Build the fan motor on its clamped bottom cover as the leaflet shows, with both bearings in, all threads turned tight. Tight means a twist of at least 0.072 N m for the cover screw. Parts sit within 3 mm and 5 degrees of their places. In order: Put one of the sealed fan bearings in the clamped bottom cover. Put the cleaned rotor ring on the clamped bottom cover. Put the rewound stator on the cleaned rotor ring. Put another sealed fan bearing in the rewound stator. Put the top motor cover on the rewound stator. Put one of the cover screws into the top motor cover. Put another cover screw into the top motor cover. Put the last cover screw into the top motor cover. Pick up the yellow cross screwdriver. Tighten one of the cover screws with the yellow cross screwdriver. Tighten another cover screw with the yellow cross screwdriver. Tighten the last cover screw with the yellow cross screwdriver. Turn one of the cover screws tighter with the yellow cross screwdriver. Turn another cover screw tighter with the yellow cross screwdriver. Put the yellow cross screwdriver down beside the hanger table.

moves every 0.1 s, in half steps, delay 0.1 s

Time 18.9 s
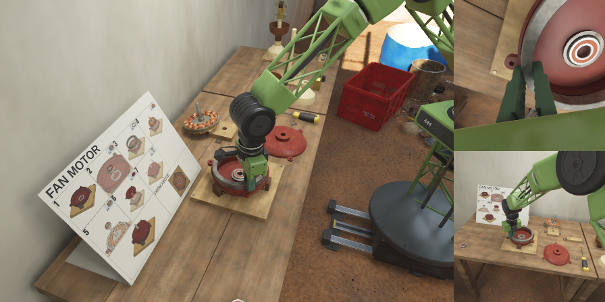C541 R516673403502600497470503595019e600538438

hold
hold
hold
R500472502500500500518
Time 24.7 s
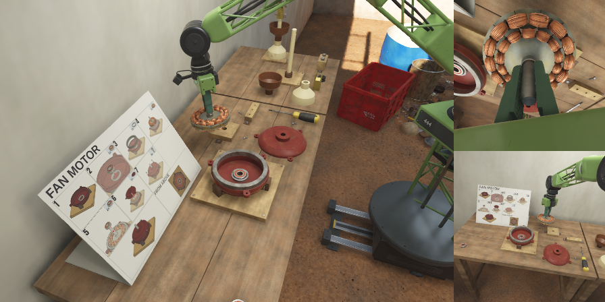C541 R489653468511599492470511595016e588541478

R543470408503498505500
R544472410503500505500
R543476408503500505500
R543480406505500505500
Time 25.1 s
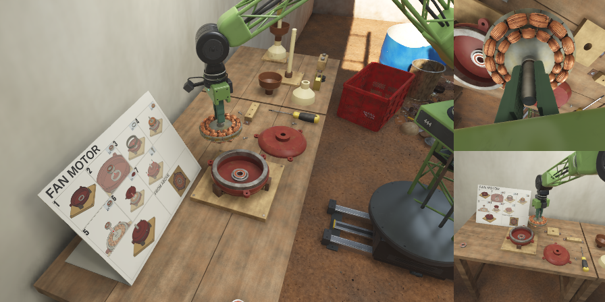C541 R498650448506600495469507595016e597533466

R543482406505500505500
R541486409503500505500
R538494420503500505500
R530504434503500505500
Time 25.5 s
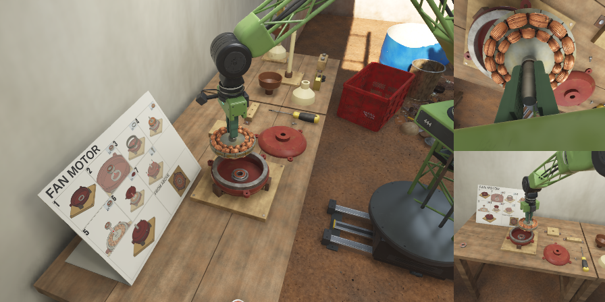C541 R506648430502600498469502595016e602529456

R520514461
R509516486
R502510500
hold
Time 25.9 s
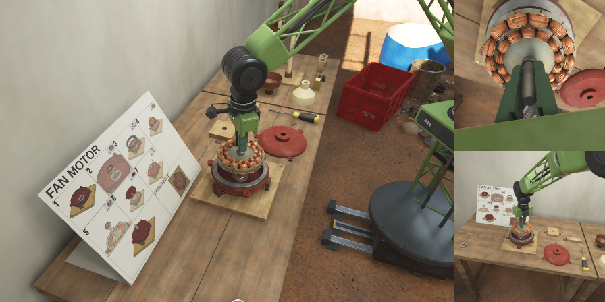C541 R510653421500600500469500595016e604528450

hold
hold
R500500500
R500508502
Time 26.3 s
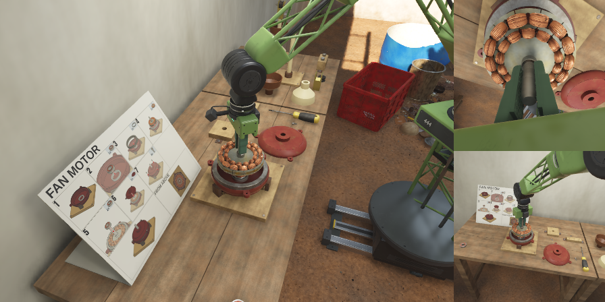C541 R510654421500600500469500595016e604529450

R500514502
R500510500
R502506500
R502504500
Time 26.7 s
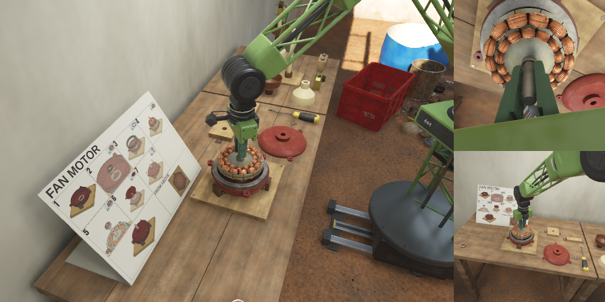C541 R510658421500600500469500595016e602531450

R502504502
R500506500
R500506500
R502504500
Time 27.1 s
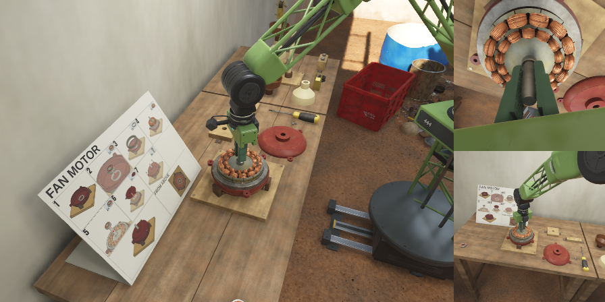C541 R510662421500600500469500595016e601533449

R502504502
R502504500
R500500500
hold
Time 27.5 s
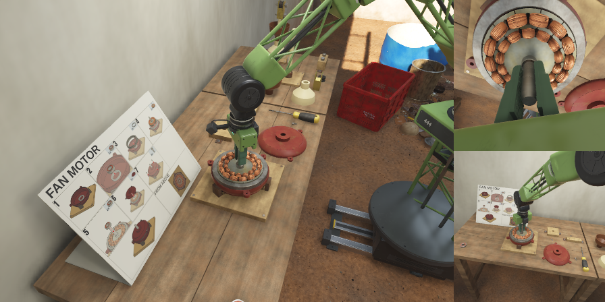C541 R510665421500600500469500595016e600534449

hold
R500498500500500502514
hold
hold
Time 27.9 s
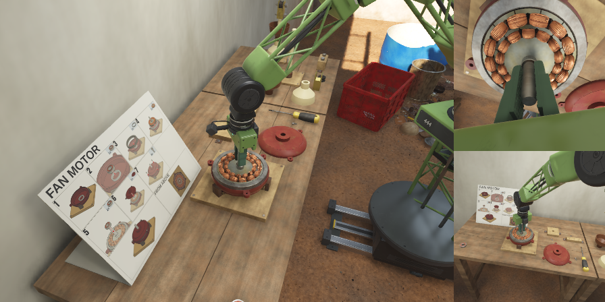C541 R510665421500600500469500595019e600534449

hold
hold
hold
R500472500
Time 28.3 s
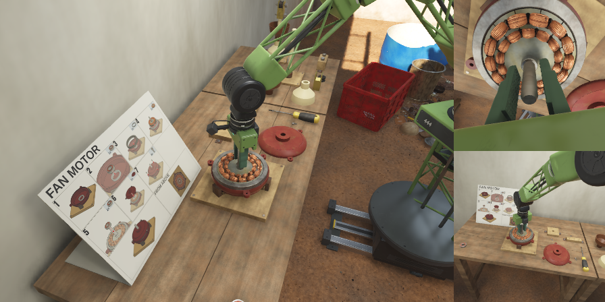C541 R510665421499600500469500595030e600534449

R500440500
R502416502
R500416500
R500428500
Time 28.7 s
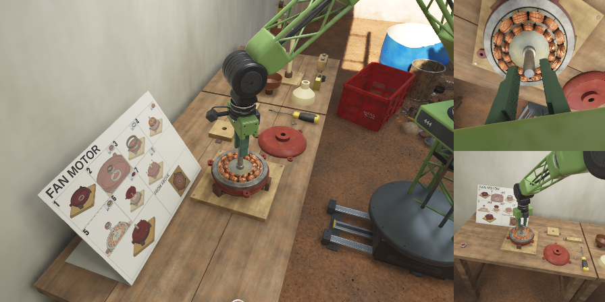C541 R510650421499600500469500595030e606527451

R500448500
R500474500
R500492500
R500500500
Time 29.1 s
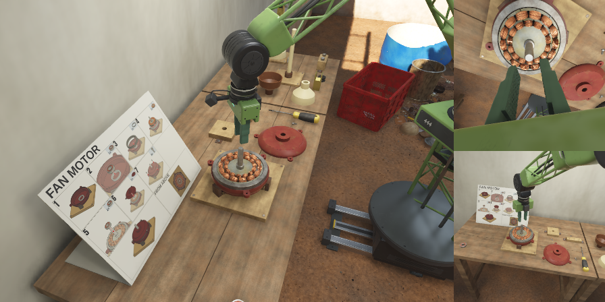C541 R510643421499600500469500595030e608524451

hold
B499501501
B493506507
B482513515
B474519522
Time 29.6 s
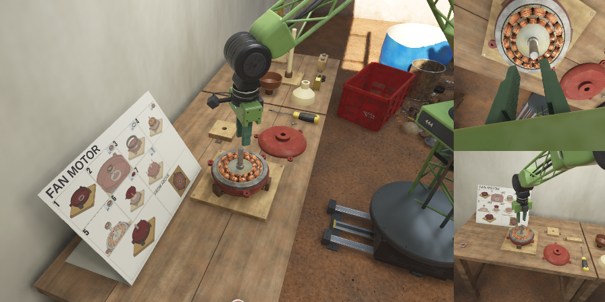C541 R515643415500600500467500594030e613525447

B475519521
B486512512
hold
R496504501500500498500
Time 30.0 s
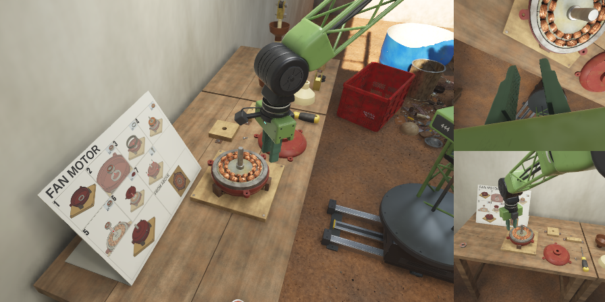C541 R528642402499600500463499593030e623524438

hold
hold
R500500500
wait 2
R492492473500500500525
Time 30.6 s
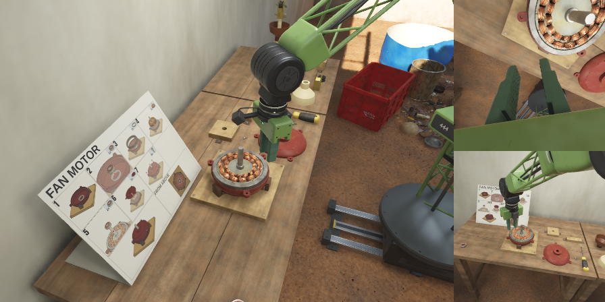C541 R526643403500600500463500593030e622525439

R485488442500502500500
R477498413
R472508400500502500500
R470518392500502500500
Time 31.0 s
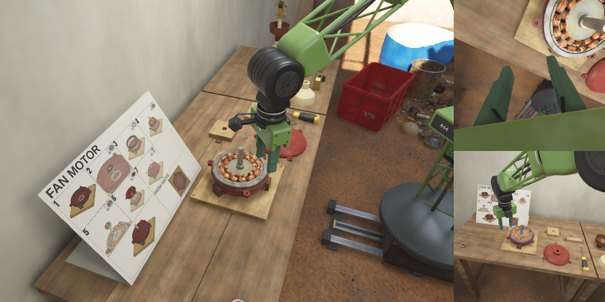C541 R524641392500600500464500593055e620529433

R472522392500502500500
R473526395
R473532395500502500500
R471538398
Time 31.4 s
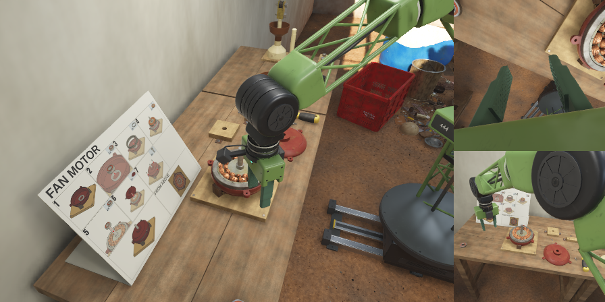C541 R517646366501600501466500594055e612548415

R471544398498502502500
R472548402498502502500
R474552403498502500500
R476562409500502500500
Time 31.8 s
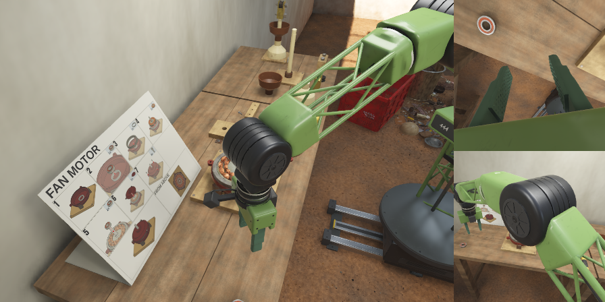C541 R511656345500600500467500594055e606569401

R477570417500502500500
R481578433
R485582450498502500500
R491564469
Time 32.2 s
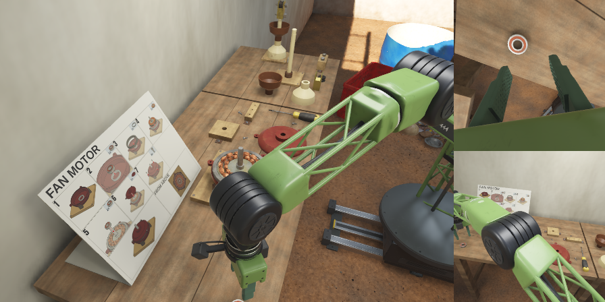C541 R507671328501600501468500595055e601594391

R495544487
R500520498
R500508500
hold
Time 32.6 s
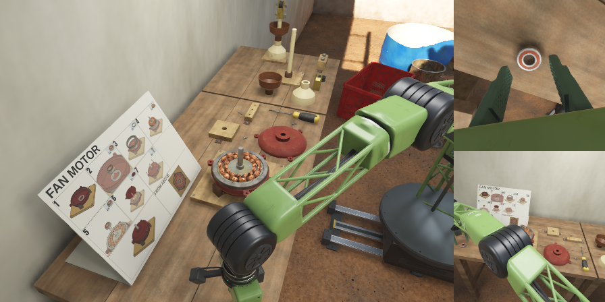C541 R506679325500600500469500595055e600598389

hold
R498516500
R498532500
R498538500
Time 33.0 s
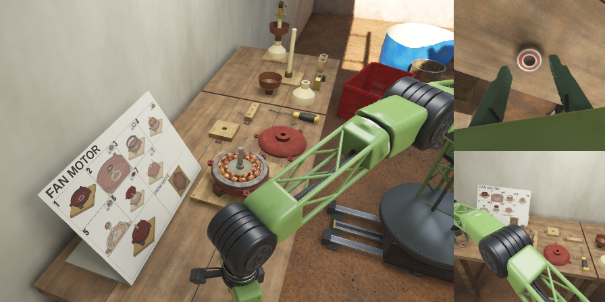C541 R506681325500600500469500595055e600600389

R500528500
R500516500
hold
hold
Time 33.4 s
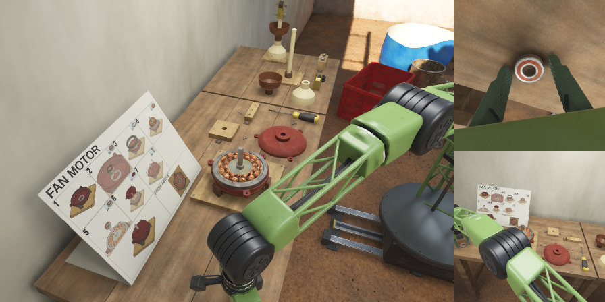C541 R505687325500600500469500595055e600602389

R500498500500500500460
R500500500500500500460
R500500500500500500460
R500500500500500500460
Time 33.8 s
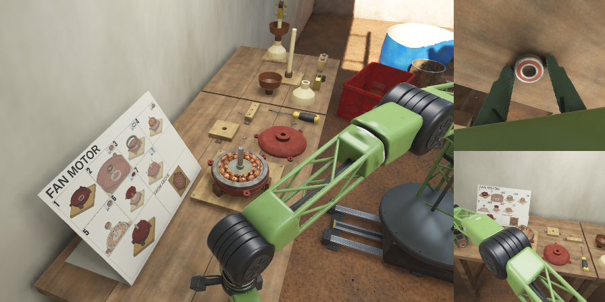C541 R505687325500600500469500595039e600602389

R500500500500500500490
R500500500500500500490
R500500500500500500490
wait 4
R500474500
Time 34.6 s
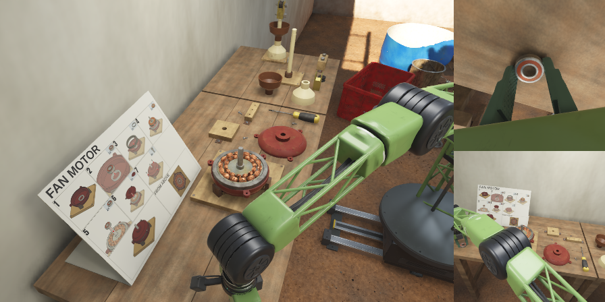C541 R505687325500600500469500595038e600602389

R501444504
R500420520
R501416541
R504418563
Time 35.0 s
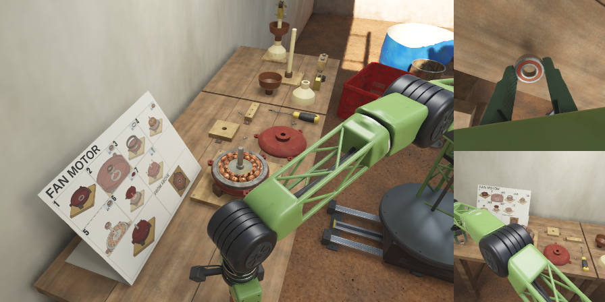C541 R506677327500600500469500595038e601596390

R505426579
R505440589
R505448597
R506454601
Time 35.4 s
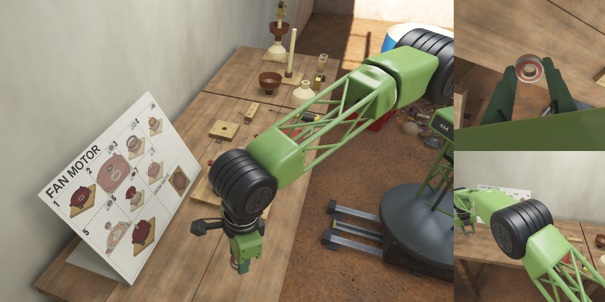C541 R506660346500600500469500595038e604569405

R504458602
R505464603
R505466605
R507470605
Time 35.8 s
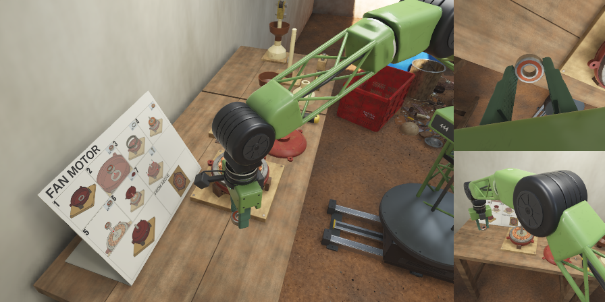C541 R507653365500600500469500595038e606556415

R505472605
R505476607
R505478607
R506482609
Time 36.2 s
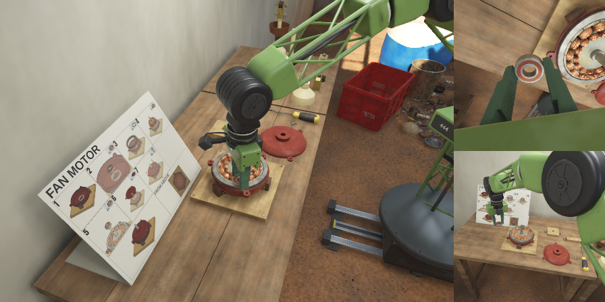C541 R508647388500600500469500595038e609543429

R505488607
R507492603
R505500595
R503510571
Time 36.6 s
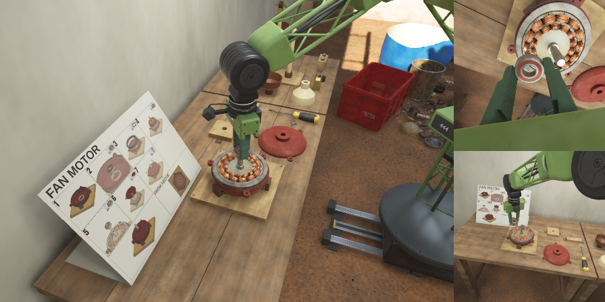C541 R510644413500600500469500595038e611534445

R501516541
R502514516
hold
hold
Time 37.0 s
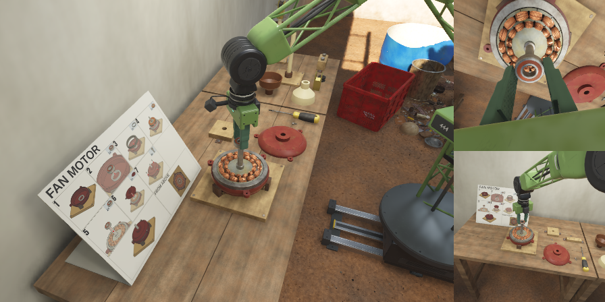C541 R510647421500600500469500595038e611533448

hold
R500510498
R500518498
R498520498
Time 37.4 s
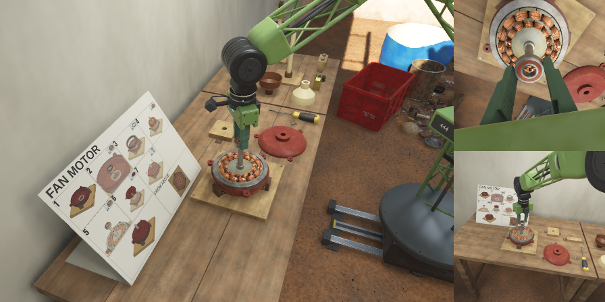C541 R510648421500600500469500595038e610534448

R500516500
R500520500
R500526500
R500536500
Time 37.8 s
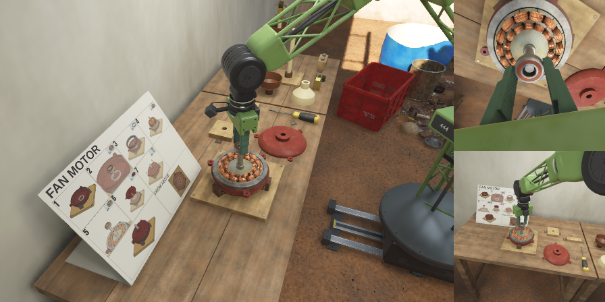C541 R510651421500600500469500595038e609535448

R500544500
R500544498
R500540500
R500530500
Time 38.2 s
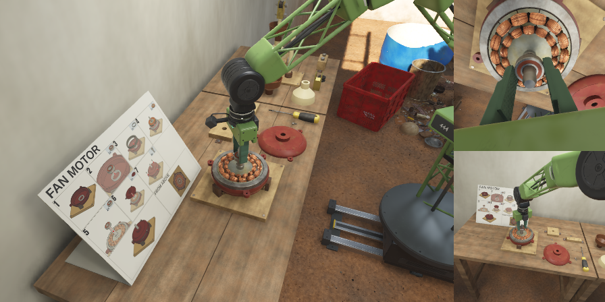C541 R510660421500600500469500595038e606539447

R500522500
R500510500
hold
R500500500
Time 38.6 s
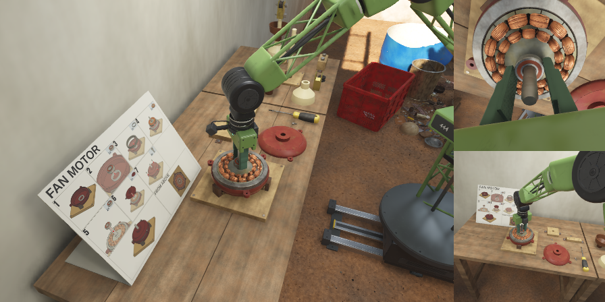C541 R510665421500600500469500595038e605541447

hold
R500500500500500500512
hold
hold
hold
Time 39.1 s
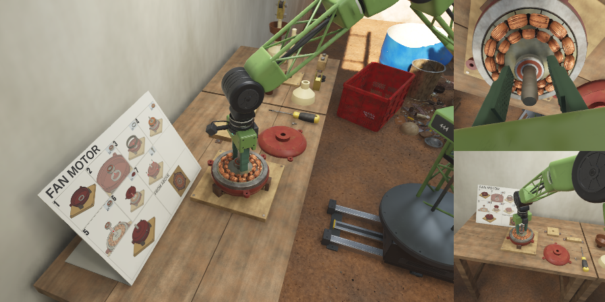C541 R510665421500600500469500595050e605541447

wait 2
R500474500
R500446500
R502424500
R503422503502500500516
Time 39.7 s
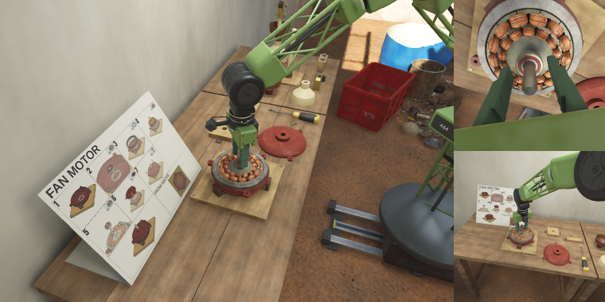C541 R510658421500600500469500595050e608537447

R517434521502498500500
R532450542
R549478563500496500500
R557500573500496500500
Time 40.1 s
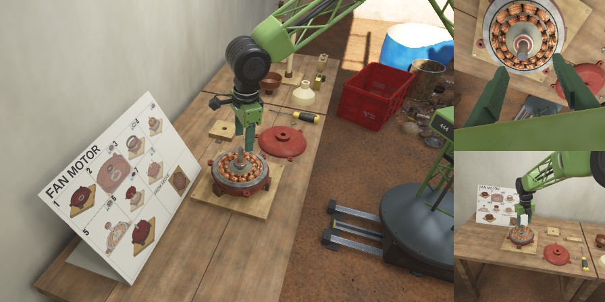C541 R514646425500600501468499595066e613530451

R561514581500496500500
R563518580500496500500
R562524578500496500500
R562528576500496498500
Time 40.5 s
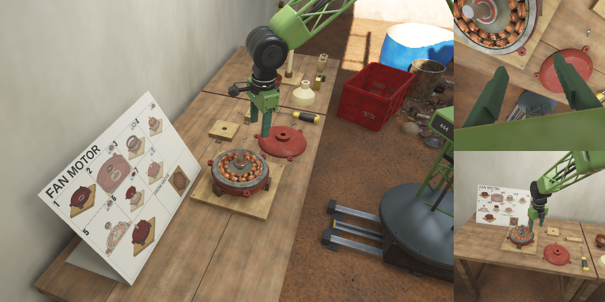C541 R528648444499600500465500594066e623518462

R560534575500496498500
R557540573500496500500
R555544572500496500500
R554550568
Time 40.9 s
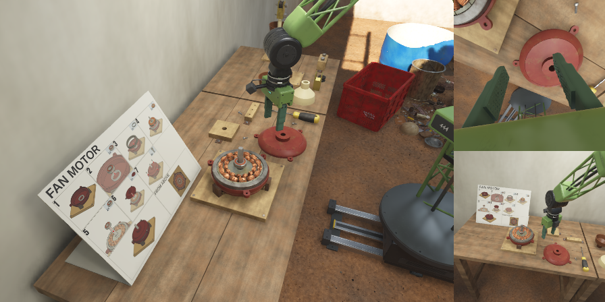C541 R541656460499600500462500592066e626514471

R546560557502496498500
R535562546
R521554528
R509538512
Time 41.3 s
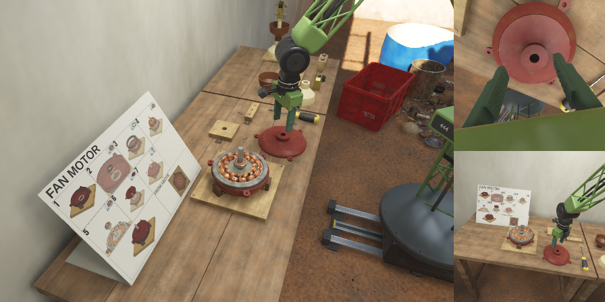C541 R549667471500600500460500592066e624516475

R505520503500500500500
R500508502
hold
hold
